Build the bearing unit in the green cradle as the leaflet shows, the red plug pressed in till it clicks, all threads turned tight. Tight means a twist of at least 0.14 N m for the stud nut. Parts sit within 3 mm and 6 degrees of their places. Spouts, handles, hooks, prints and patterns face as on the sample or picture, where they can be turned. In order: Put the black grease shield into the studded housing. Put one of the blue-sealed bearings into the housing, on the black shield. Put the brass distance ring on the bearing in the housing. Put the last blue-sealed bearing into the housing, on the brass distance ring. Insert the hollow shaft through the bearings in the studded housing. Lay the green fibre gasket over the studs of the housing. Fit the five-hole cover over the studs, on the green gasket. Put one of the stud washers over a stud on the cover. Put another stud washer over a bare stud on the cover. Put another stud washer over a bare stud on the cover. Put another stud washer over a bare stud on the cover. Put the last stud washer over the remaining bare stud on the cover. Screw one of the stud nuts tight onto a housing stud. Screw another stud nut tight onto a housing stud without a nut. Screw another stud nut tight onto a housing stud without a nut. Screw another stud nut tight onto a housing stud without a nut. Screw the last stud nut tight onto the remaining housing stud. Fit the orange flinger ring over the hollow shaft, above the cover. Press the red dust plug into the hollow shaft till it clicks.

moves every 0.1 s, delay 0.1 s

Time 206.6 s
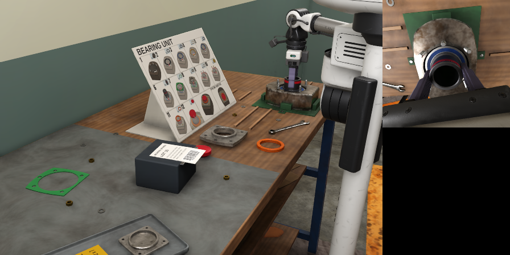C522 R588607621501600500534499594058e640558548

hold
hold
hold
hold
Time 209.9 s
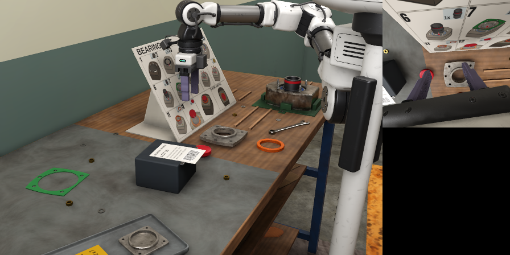C522 R491593538501600500533500594064e578541561

R454500462
R454500462
R454501461
R454503462
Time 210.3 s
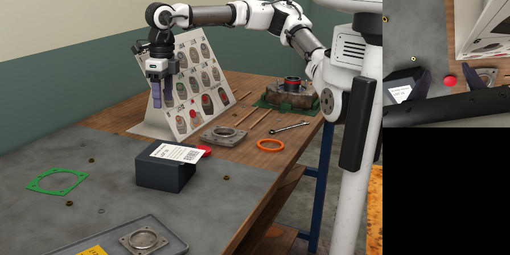C522 R475593525501600500533500594064e561540557

R454505462
R455508462
R455512462
R455515463
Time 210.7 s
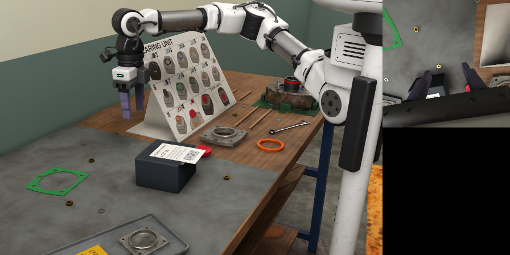C522 R457596509501600500533500594064e541540548

R456517463
R457520464
R457523464
R458526466500499502500
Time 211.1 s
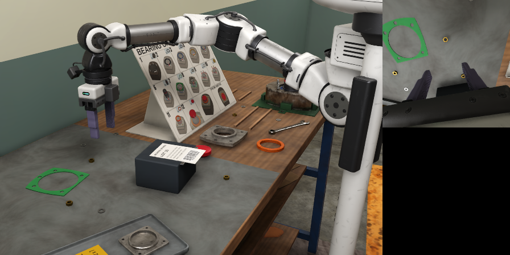C522 R439603494501600500533500594064e522545535

R459528467
R461530468
R463529470
R471524477
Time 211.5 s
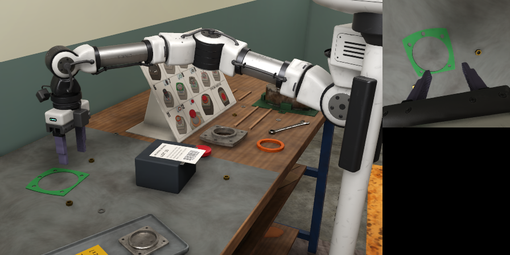C522 R423615480500600500532500595064e508554518

R481516486
R490508494
R496503498
hold
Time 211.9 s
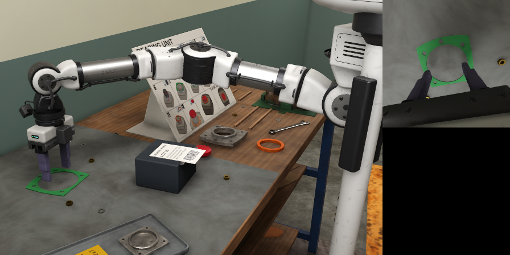C522 R416621475500600500532500595064e501560506

hold
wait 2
R500500501
hold
hold
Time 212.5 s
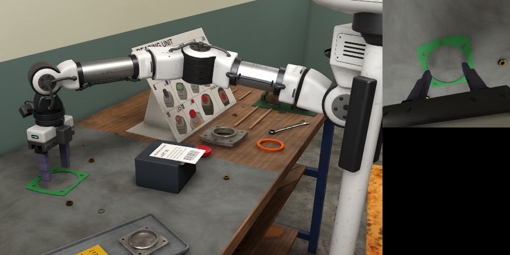C522 R416621475500600500532500595064e501560506

hold
R500501500
R500503500
R500505501
R501506501
R501507501
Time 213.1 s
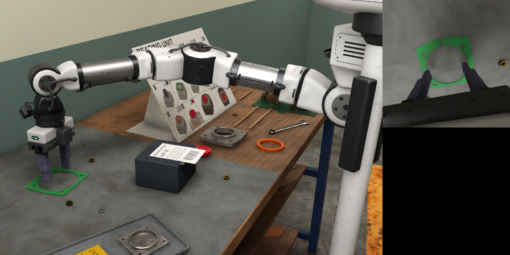C522 R416622475500600500532500595064e501560507

R501507501
R500506501
R500505501500500499500
R500504500
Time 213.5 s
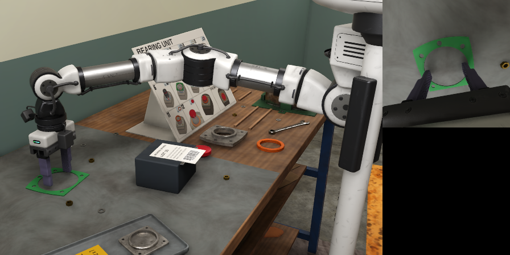C522 R417624476500600500532500595064e501562507

R500503500
R500502500
R500502500
R500503500
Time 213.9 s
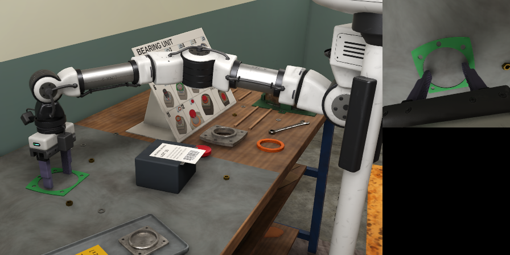C522 R417625476501600500532500595064e501562507

hold
R500502500
R500502500
R500503500
R500500500
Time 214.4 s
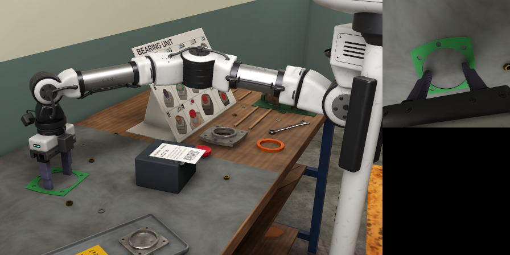C522 R417626476501600501532499595064e501563507

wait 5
R500500500500500500514
R500501500
R500502500
hold
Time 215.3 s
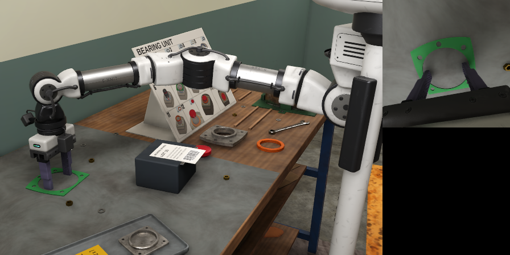C522 R417626476501600500532500595072e501563507

hold
hold
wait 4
R500500501
R500497501
